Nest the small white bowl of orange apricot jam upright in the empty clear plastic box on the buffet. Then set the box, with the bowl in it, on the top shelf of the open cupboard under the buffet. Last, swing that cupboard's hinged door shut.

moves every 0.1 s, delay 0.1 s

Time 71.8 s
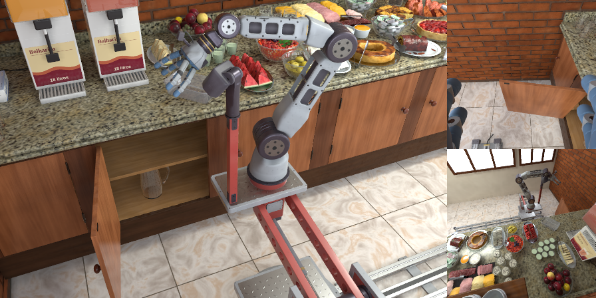C538 R452655535423557472465499594126t518426647i518574647m482574647r482426647e593639564

hold
B500499500
B500495500
B500490500
B500485500
B500481500
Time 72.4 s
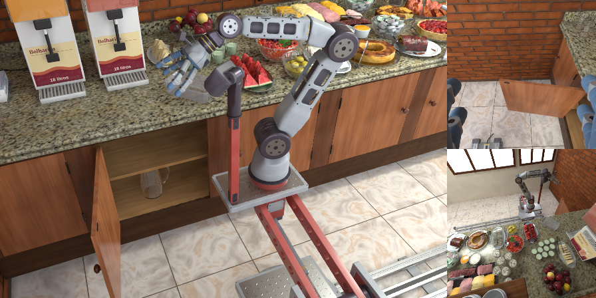C538 R454655536423557472465499594126t518426647i518574647m482574647r482426647e595639565

B500476501
B500471501
B500466501
B500462500
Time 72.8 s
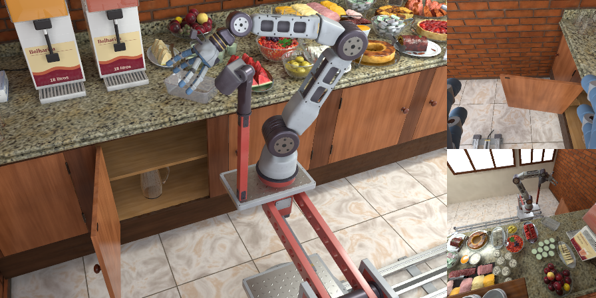C538 R464655539423557472465499594126t518426647i518574647m482574647r482426647e604639569

B500458500
B500455501
B500451501
B500447501
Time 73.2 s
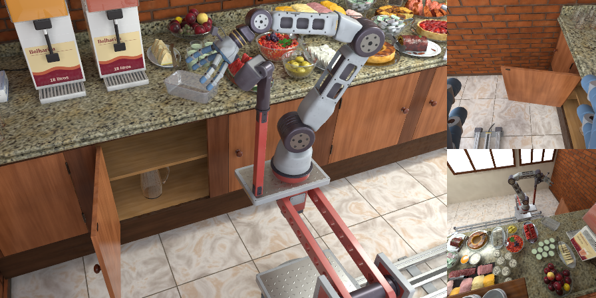C538 R480655546423557472465499594126t518426647i518574647m482574647r482426647e620639575

B500443501
B500440501
B500438501
B499435501
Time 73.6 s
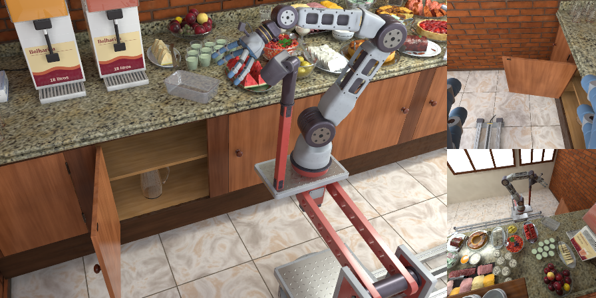C538 R503655554423557471465499594126t518426647i518574647m482574647r482426647e643639584

B499433501
B500430501
B500429501
B499427501
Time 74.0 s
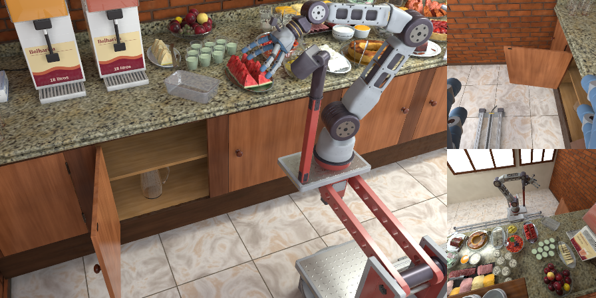C538 R530655564423557471464499593126t518426647i518574647m482574647r482426647e670639595

B499427502
B500426502
B499425501
B499424501
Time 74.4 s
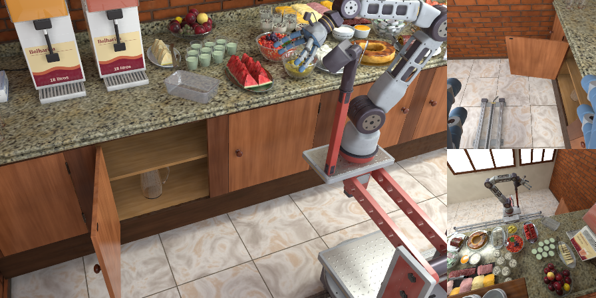C538 R559655575423557471464499593126t518426647i518574647m482574647r482426647e699639606

B499425501
B499425501
B499426501
B499427502
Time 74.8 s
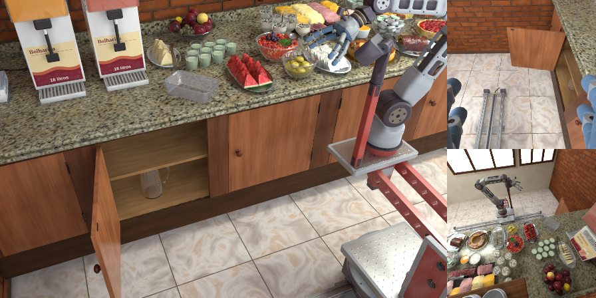C538 R590655587423557471464499593126t518426647i518574647m482574647r482426647e729639618

B499429502
B499430501
B499432501
B498435501
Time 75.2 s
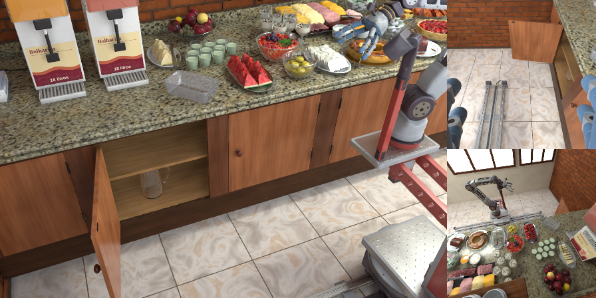C538 R619655598424557470463499593126t518426647i518574647m482574647r482426647e758639630

B498438501
B499440501
B499443501
B499446501
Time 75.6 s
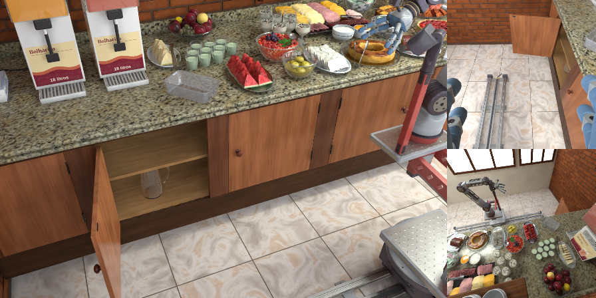C538 R644655607424557470463499593126t518426647i518574647m482574647r482426647e784639640

B499450501
B499453501
B499457501
B499462500
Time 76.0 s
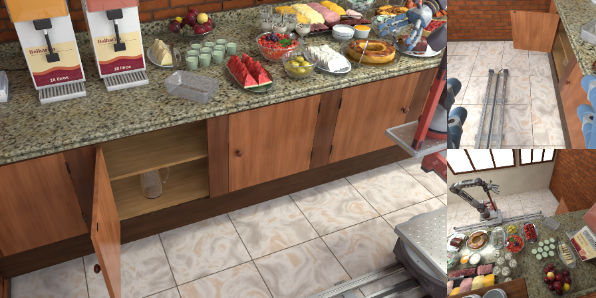C538 R665655615424557470463499593126t518426647i518574647m482574647r482426647e804639648

B499467500
B499471500
B499475501
B499479501
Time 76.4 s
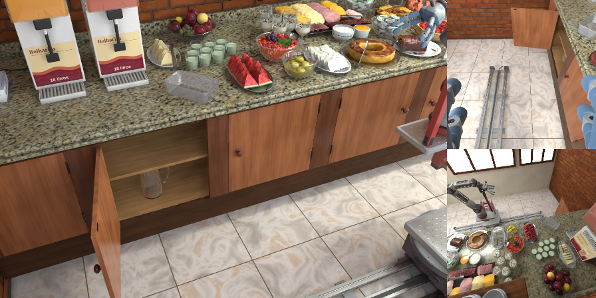C538 R679655621424557470463499593126t518426647i518574647m482574647r482426647e818639653

B500484500
B500489500
B500494500
hold
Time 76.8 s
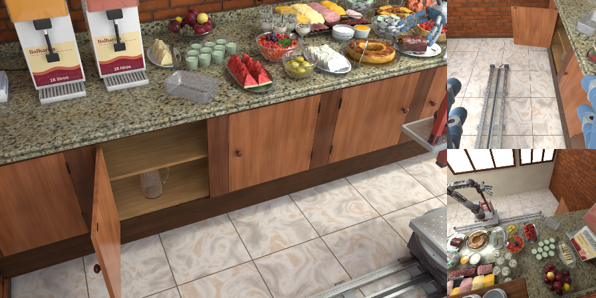C538 R685655623424557470462499593126t518426647i518574647m482574647r482426647e825639656

hold
hold
hold
R493496510501502497500
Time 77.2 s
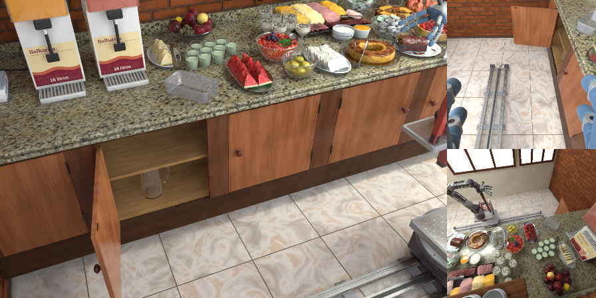C538 R686655623424557470463499593126t518426647i518574647m482574647r482426647e825639656

R486492522502504494500t500502500i500499500m500499500r500501500
R482493535503506492500t500503501i500495502m500495502r500505502
R484497545504507492500t500501500i500499500m500499500r500501500
R488502551504508494500t500502501i500497501m500497501r500503501
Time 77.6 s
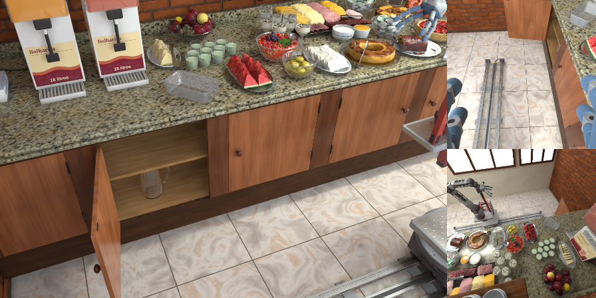C538 R681653632427563475467500594126t518428647i518573647m482573647r482427647e819636650

R493506553504509495500t500506501i500492502m500492502r500508502
R497509554504508496500t500502499i500499499m500499499r500501499
R499512554504508497500t500502500i500496501m500496501r500504501
R501513553504508497500t500508501i500488502m500488502r500512502
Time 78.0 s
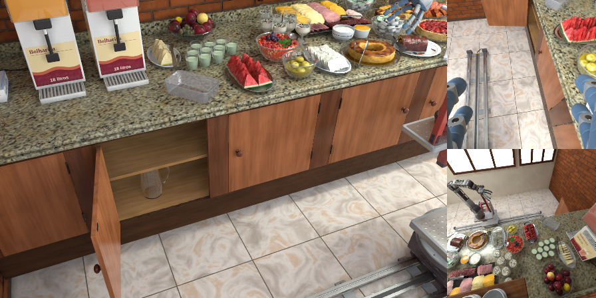C538 R678655655430570486478497598118t518432648i518566649m482566649r482433649e811633639

R502514553504508496500t500500499i500501499m500501499r500499499
R503515553503508496500t500501500i500499500m500499500r500501500
R504515552503508497500t500496498i500507497m500507497r500493497
R505516552503507497500t500501500i500502499m500502499r500499499
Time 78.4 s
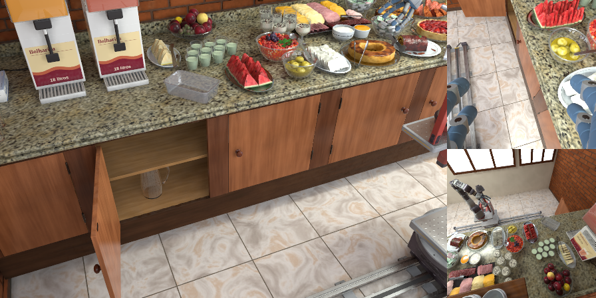C538 R679661679433574497489493599114t518434647i518564649m482564649r482436649e802631634

R506516551503506497500t500506501i500494501m500494501r500506501
R507516551503506497500t500501500i500500499m500500499r500500499
R508516552503507497500i500501499m500501499
R508516552502507497500i500503498m500503498
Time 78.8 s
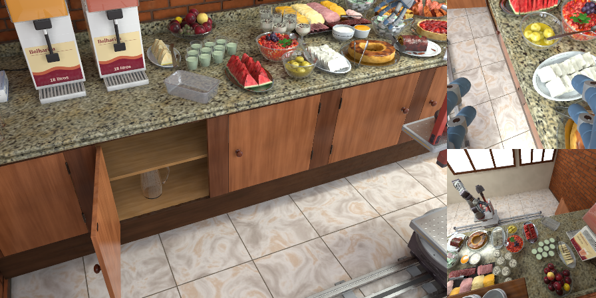C538 R682668702436577506498490599109t518437648i518563648m482563648r482438648e792629634

R508516552502506498500t500500499i500501499m500501499r500499499
R508515552503505498500t500503501i500496501m500496501r500504501
R509516551503505498500t500501500i500499500m500499500r500501500
R510516551502505498500i500499500m500499500r500501500
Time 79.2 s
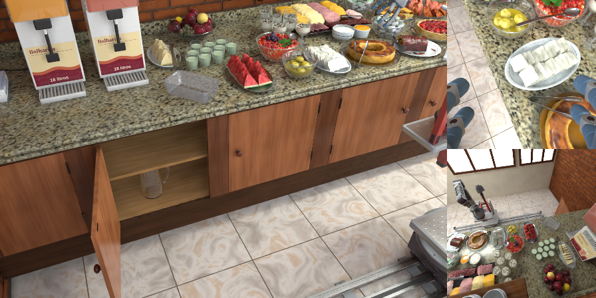C538 R686675725440579514506487599113t518436647i518565647m482565647r482435647e782627641

R511516551502506498500t500500499
R512516551502505499500t500503501i500496501m500496501r500504501
R512516551503505499500t500501500i500499500m500499500r500501500
R512517551503505499500
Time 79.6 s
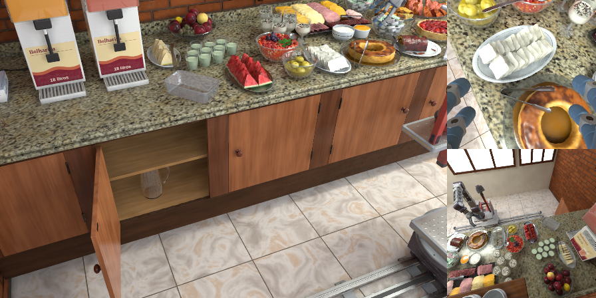C538 R691682747443580520513485598110t518437647i518563647m482563647r482437647e774627652

R513517550502505499500r500499499
R514518550502505499500
R514518550503505500500
R515518549503504500500
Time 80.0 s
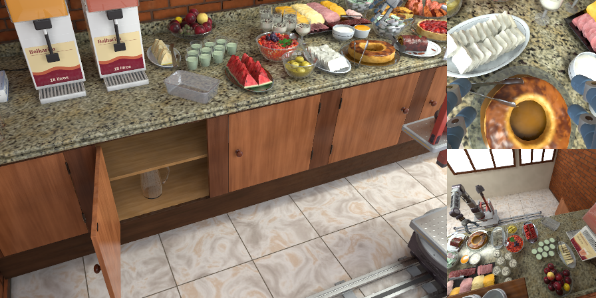C538 R697689770446580526519482596109t518437647i518562647m482562647r482438647e768628667

R515518549503504500500
R515518549503504500500
R515519549503505500500
R516520549503505500500
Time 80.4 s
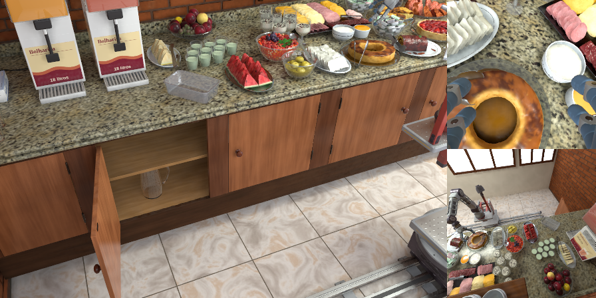C538 R704697791447579532525478594109t518437647i518562647m482562647r482437646e765632682

R516520548503504500500
R517519549503504500500
R517519548503504500500
R516520545504504501500
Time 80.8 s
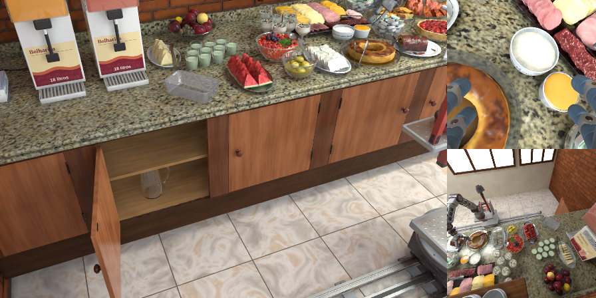C538 R712706813450577538531474592109t518437647i518562647m482562647r482437646e764639698

R515518541504504501500
R512514532503503500500
R509510522502502500500
R504504511
